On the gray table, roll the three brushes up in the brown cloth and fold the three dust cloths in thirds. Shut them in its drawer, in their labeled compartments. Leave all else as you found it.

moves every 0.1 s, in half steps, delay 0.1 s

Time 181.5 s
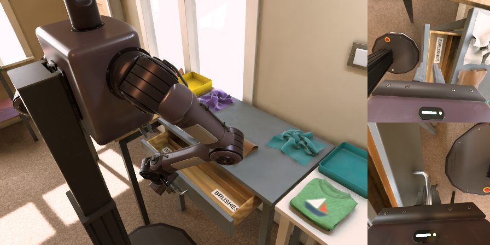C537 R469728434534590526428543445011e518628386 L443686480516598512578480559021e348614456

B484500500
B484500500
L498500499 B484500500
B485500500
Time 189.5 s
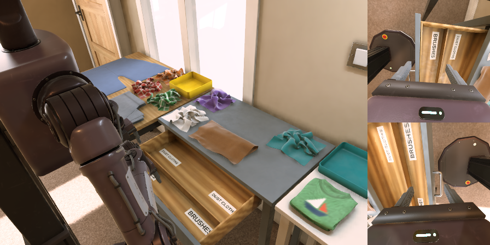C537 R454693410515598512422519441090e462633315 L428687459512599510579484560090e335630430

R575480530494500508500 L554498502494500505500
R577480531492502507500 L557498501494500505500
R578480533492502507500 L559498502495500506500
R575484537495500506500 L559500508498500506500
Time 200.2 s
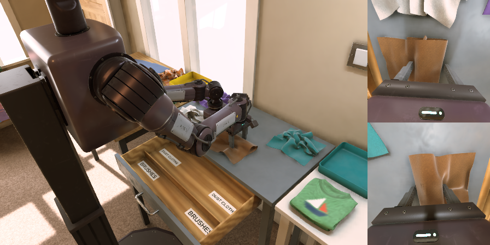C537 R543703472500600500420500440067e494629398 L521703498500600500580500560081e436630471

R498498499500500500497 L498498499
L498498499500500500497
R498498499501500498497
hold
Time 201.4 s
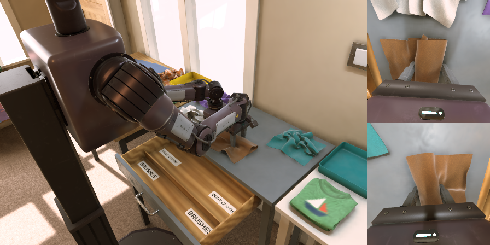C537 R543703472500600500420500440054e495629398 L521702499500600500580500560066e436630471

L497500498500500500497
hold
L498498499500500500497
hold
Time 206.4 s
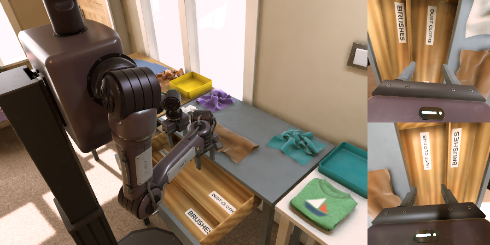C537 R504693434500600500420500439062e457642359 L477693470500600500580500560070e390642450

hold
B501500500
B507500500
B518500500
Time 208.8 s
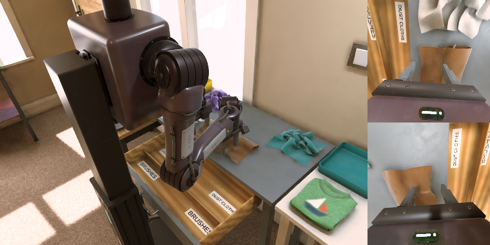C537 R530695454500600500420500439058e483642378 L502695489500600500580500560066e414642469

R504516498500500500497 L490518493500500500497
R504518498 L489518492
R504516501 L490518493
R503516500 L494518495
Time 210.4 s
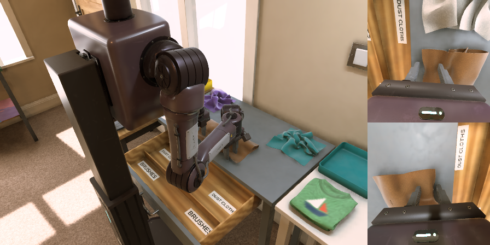C537 R532703454500600500420500440040e487642377 L500703487500600500580500560045e412642471

R498504499 L500504500500500500497
R498506499500500500497 L498504499
R500506500 L498504499500500500497
R498506499 L498506499
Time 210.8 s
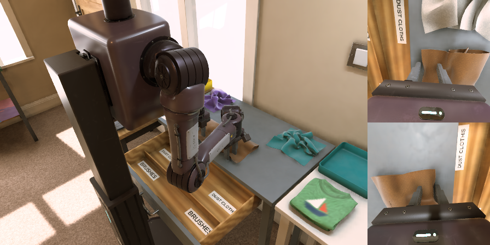C537 R532704454500600500420500440034e487642377 L500704488500600500580500560039e412642472

L498506499500500500497
R498504499 L498508499
L497506500499500502497
hold
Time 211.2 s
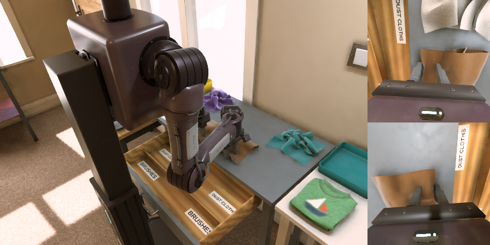C537 R532704454500600500420500440034e488642377 L500704488501600500580499560033e412642472

hold
R498504499500500500497 L496506499499500502497
hold
L495506496499500502497
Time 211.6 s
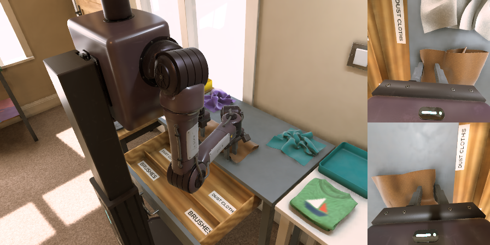C537 R532704454501600501420501440031e488642377 L500704488501600500580500560030e412642472

R498504499499500502497
L494506498499500502497
R497504498499500502497
L495504496499500502497
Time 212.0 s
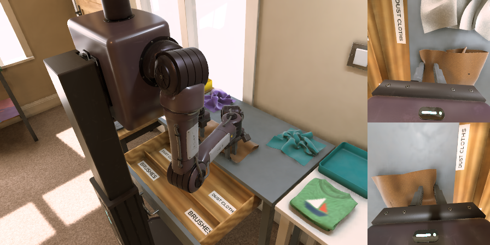C537 R532704454500600500420501440025e488642377 L500704488501600500580499560025e412642472

R497504498500500500497
L497506498500500500497
R497506498499500502497
L496506499499500502497
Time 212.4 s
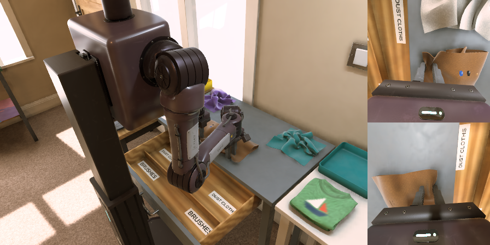C537 R532704454501600500420501440019e488642377 L500704488501600500580499560019e412642472

R497506498499500502497
L496504499500500503497
R497504498500500500497 L494506498
L497506498499500502497
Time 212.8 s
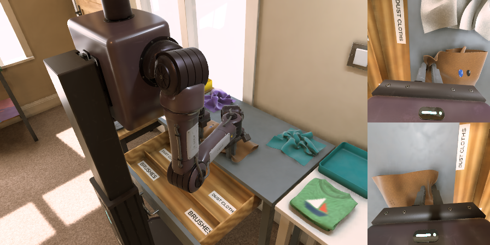C537 R532704454501600501420501440014e488642377 L500704488500600501580499560013e412642472

R498506496499500502497
L494506498500500500497
R497504498499500502497
L496506499499500502500
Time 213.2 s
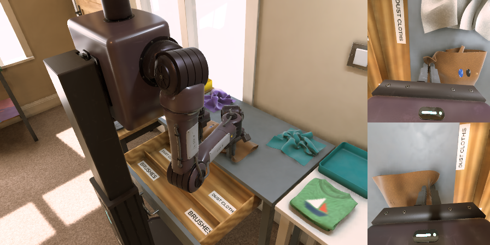C537 R532704454500600500420500440006e488642377 L500704488501600501580499560006e412642472

R497506498500500500497
hold
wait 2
R498504496
R498504496499500502508
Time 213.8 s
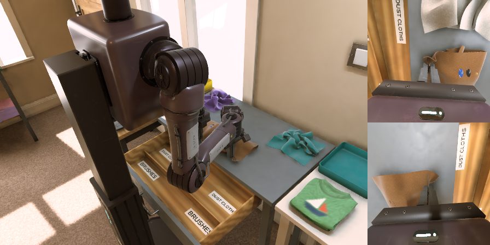C537 R532704454500600501420501440002e488642377 L500704488500600500580500560006e412642472

R498506499
hold
hold
hold
R498504499
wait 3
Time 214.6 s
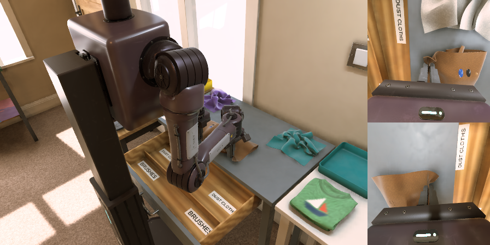C537 R532704454500600500420500440003e488642377 L500704488500600500580500560006e412642472

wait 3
R498504499500500500505 L496504499500500500497
hold
hold
L497504498499500502505
hold
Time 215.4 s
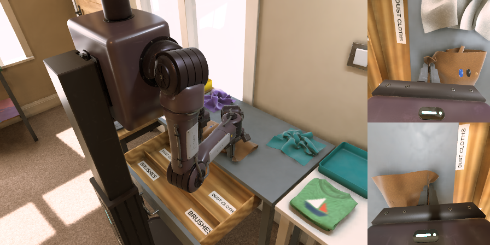C537 R532704454500600500420500440002e488642377 L500704488501600500580500560003e412642472

L497504500500500503505
hold
L497504500500500500500
hold
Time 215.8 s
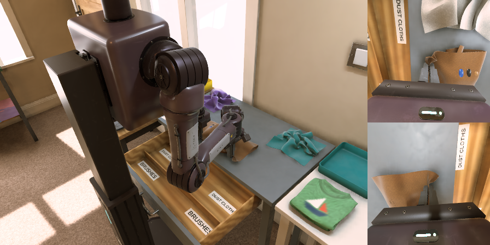C537 R532704454500600500420500440002e488642377 L500704488500600500580500560003e412642472

hold
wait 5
R502492501501500498500 L502494504501500498500
R506482505502500497500 L508482509
R510474507502500497500 L514472511502500497500
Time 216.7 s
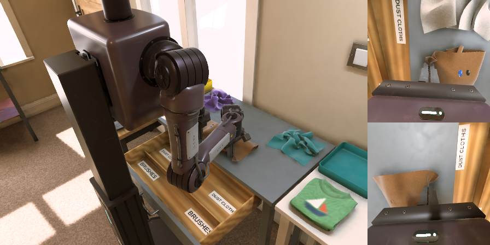C537 R532703454501600501420501440002e488642377 L501703488501600501580499560003e412642472

R511470506502500497500 L514470511504500495500
R511468508504500495500 L516468512505500494500
R514466511505500494500 L517468513505500494500
R517466513506500492500 L519466515505500494500
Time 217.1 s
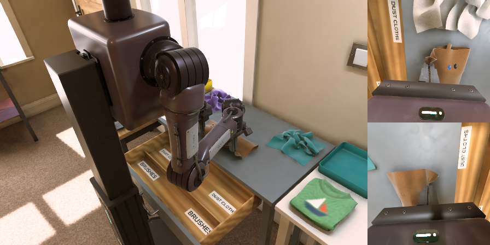C537 R536695457505600504420506440002e488642378 L505696492505600504580494560003e414642473

R517466513506500492500 L519466515506500492500
R517466513506500492500 L521464516506500492500
R517466513506500492500 L521466516506500492500
R521470516505500494500 L522472517505500494500
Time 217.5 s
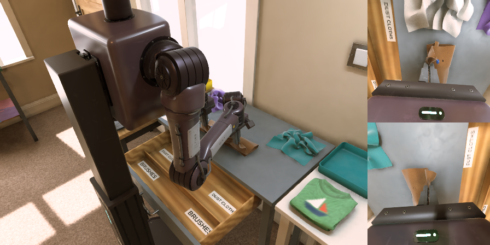C537 R539689459510599508421512440002e489642379 L509689495510599507579488560003e415642474

R524478518504500495500 L524478518505500494500
R524480518505500494500 L525480519504500495500
R524480518505500494500 L525480519504500495500
R524480518505500494500 L525478519505500494500
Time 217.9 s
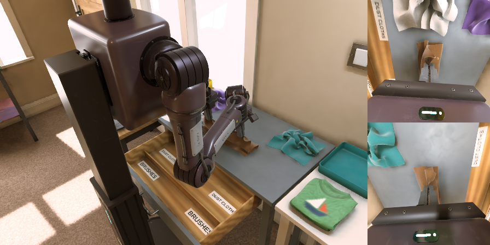C537 R545684463514598511422518441002e492643381 L515684499514598510578483560003e419642476

R524480518505500494500 L525480519505500494500
R522478517505500494500 L525480519505500494500
R524480518504500495500 L525480519504500495500
R527488521 L529488522
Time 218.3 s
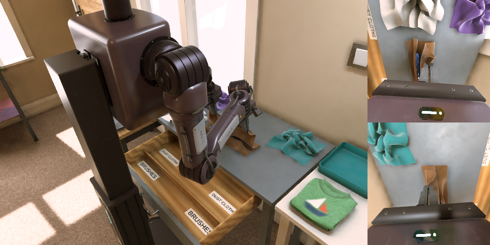C537 R550680468518597514422523441002e496643384 L521680504518597514578477559003e423642479

R532494524500500500500 L533496525500500500500
R533498525499500502500 L535498527499500502500
R532500524499500502500 L535498527499500502500
R530498523499500502500 L533498525499500502500
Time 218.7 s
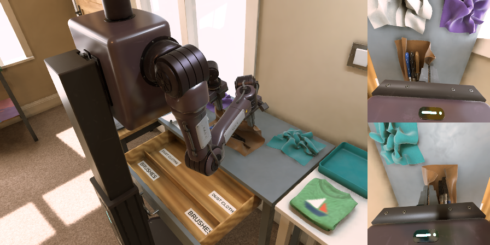C537 R557679473518598514422522441002e501642391 L528679509517598513578478559003e432642481

R530498523499500502500 L533500525499500502500
R527508521498500503500 L530508523498500503500
R525518519498500503500 L526516522498500503500
R524520518498500503500 L525520519498500503500
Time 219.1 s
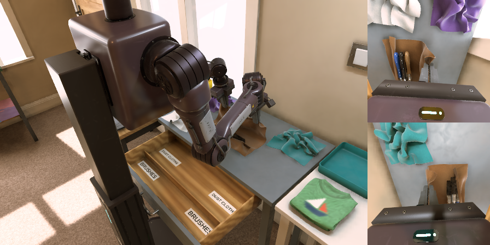C537 R564680478515598512422519441002e506640398 L536680515515598511578481559003e441640484

R522520517496500505500 L524520518498500503500
R522520517496500505500 L524520518496500505500
R521518516498500503500 L524518518
R513510510499500502500 L514510511499500502500
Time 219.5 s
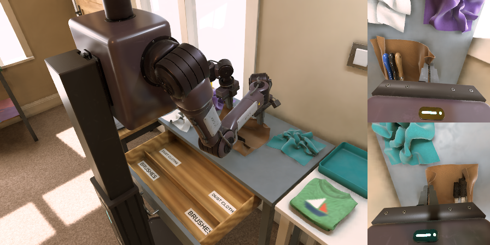C537 R570686483511599509421514440002e513637405 L542686520511599508579486560003e450636488

hold
hold
R495498496
hold
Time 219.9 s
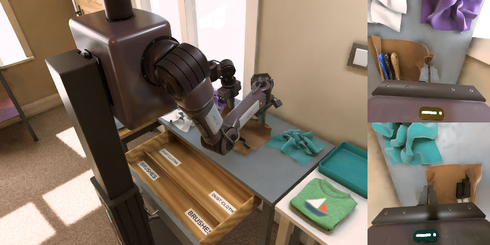C537 R571686483511599509421514440002e514636405 L543686520511599508579486560003e451636488

hold
R500500500 L500502500
R500500500 L500502500
hold
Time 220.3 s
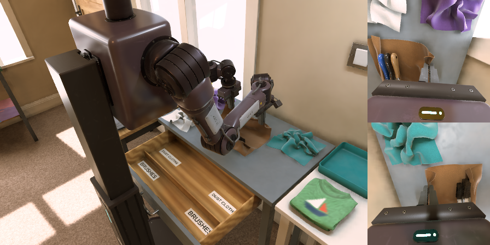C537 R571686483511599509421514440002e514636405 L543687520511599508579486560003e451636488

R498498499
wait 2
R508508506499500502500 L508508506499500502500
R516518512498500503500 L516518512498500503500
R521522516498500503500 L521520516498500503500
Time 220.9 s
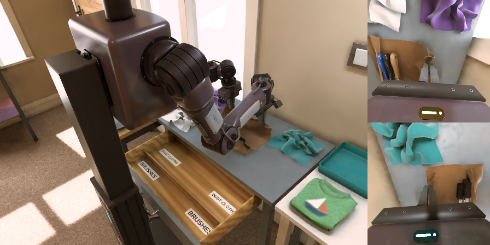C537 R572687484511599508421513440002e515636406 L544688521510599508579487560003e452635489

R519522515498500503500 L521520516498500503500
R517520513498500503500 L519520515498500503500
R517520513498500503500 L516520512
R516522512498500503500 L514520511499500502500
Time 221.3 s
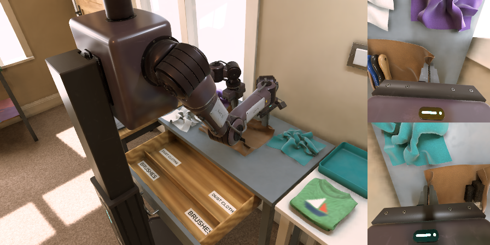C537 R577693488507600505421509440002e522630413 L549693525507600506579491560003e460630493

R514522511 L514522511498500503500
R513522510499500502500 L514522511
R514522508499500502500 L513522510499500502500
R513522510499500502500 L513522510499500502500
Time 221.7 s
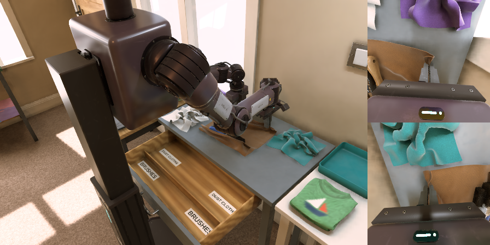C537 R580698491505600504421507440002e525627416 L552698528505600504580493560003e465626496

R511520508499500502500 L511520508499500502500
R506510505 L505510504
hold
L496496499
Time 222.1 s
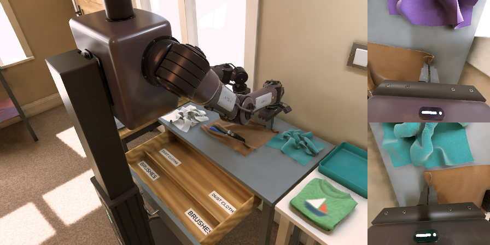C537 R583703493504600503420505440002e529621421 L555703530504600503580495560003e471621498

hold
hold
hold
hold
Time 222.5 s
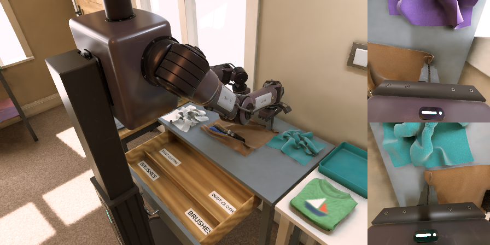C537 R583703493504600503420505440002e529621421 L555703530504600503580495560003e471620498

R495496496 L495496496
R495494496 L495494496
hold
hold
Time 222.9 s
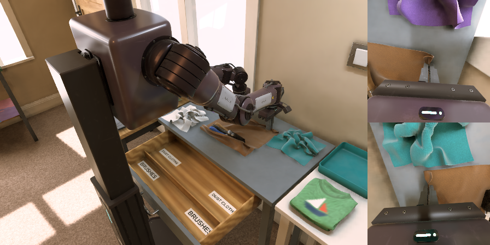C537 R583702493504600503420505440002e529622421 L555702529504600503580495560003e471621498

R497498498
hold
R497498498500500500527 L495496496500500500527
hold
R497496498 L496498499
hold
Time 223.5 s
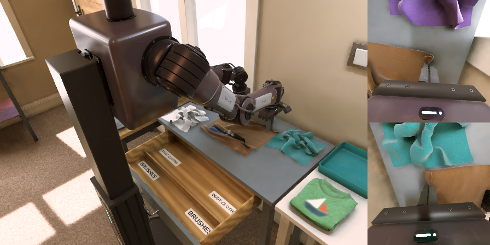C537 R583702492504600503420505440002e529622421 L555702529504600503580495560003e471621498

hold
hold
hold
hold
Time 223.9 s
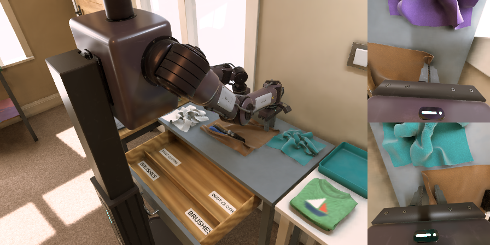C537 R583702492504600503420505440029e529622421 L555702529504600503580495560005e471621498

hold
hold
hold
hold
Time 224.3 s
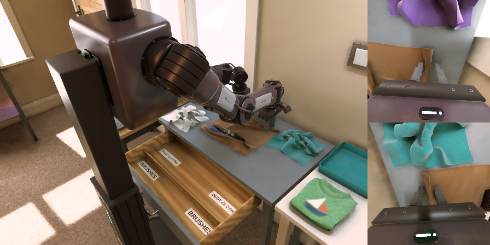C537 R583702492504600503420505440029e529622421 L555702529504600503580495560030e471621498

hold
hold
R495480496 L495478496
R494462495 L494460495
R495454494 L494456495
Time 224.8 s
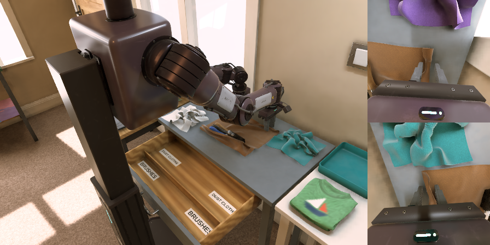C537 R583701492504600503420505440029e529622420 L555701529504600503580495560030e470622498

R490456493 L488458493
R471472475 L463472479
R450486457 L434486465
R440490444 L420492456
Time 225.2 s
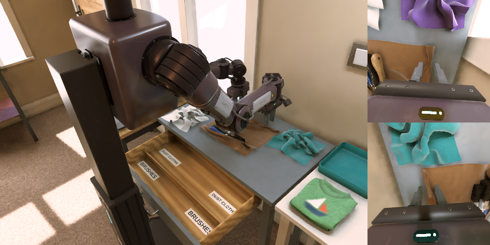C537 R579693489504600503420505440029e521630413 L549692526504600503580495560030e460631493

R438490443 L418490455
R440492444 L420492456
R443494446 L422494458
R442494448 L422494458
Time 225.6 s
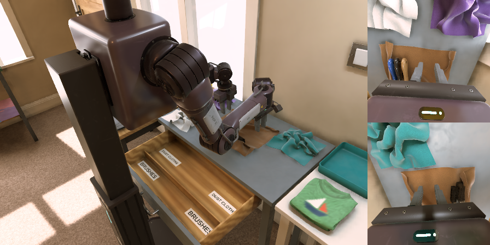C537 R567690478505600504420506440029e511637405 L534690518504600504580494560030e448638485

R440492447 L420494456
R440492447 L420494456
R445492450 L426494459
R466496469 L454496475
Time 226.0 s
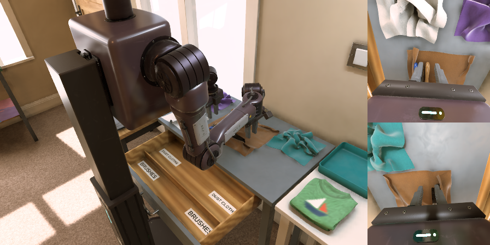C537 R554689467505600503420506440029e497642395 L517689509504600504580494560030e432642475

hold
R502500501
hold
hold
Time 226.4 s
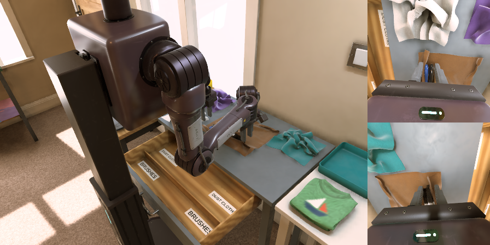C537 R550689463504600503420505440029e493642392 L511689506504600503580495560030e427643472

hold
R495498496 L495498496
hold
R498500499 L498500499
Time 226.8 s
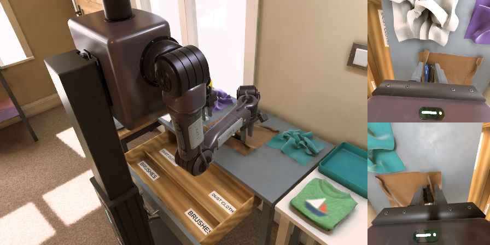C537 R550688463504600503420505440029e493642392 L511689506504600503580495560030e427643472

hold
hold
hold
R498500499500500500496 L497500498498500499503
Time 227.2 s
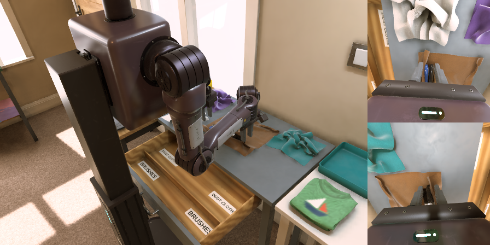C537 R550689463504600503420505440029e493642392 L511689506504600503580495560030e426643472

R498506499499500502500 L496504495
R500510497 L496508495499500502500
R500510497499500502506 L495510496
R500510497 L497510498499500502495
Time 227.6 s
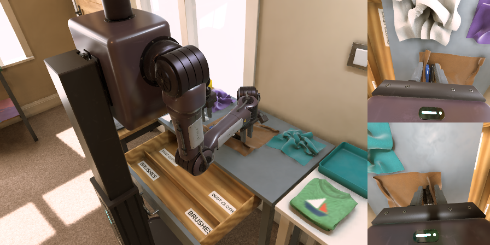C537 R550690463503600503420504440029e494642392 L511690505504600502580496560033e426643471

R500508497499500502500 L495510496
R500508497 L495510496
R501510498499500502500 L495510496499500502505
R501510498 L495510496
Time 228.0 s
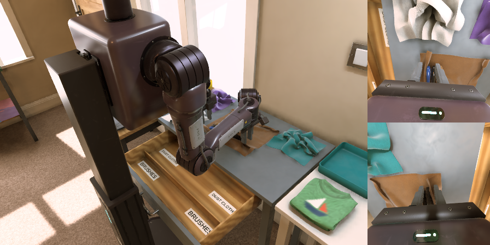C537 R550693462502600501420502440025e495642393 L510693504503600502580497560028e426643471

R501510498499500502500 L498508496499500502500
R500510497 L496508495
R498510496499500502500 L495508496499500502500
R498510496 L494510495
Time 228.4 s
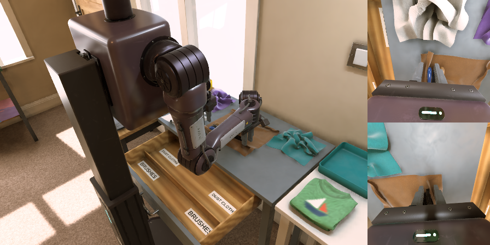C537 R551695462501600500420501440025e495642393 L510695504502600501580498560028e426643472

R500510497499500502500 L495510496
R501510498 L497510498
R500510500 L498510499
R498510499 L500510500
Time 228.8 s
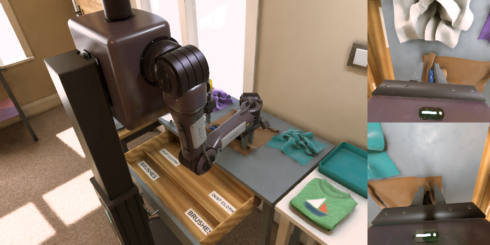C537 R551698462500600499420499440025e497642393 L509697503501600500580499560028e425643472

R498510499 L498510499
R498510499 L498508499
R498508499 L498508499
R498508499 L498510499
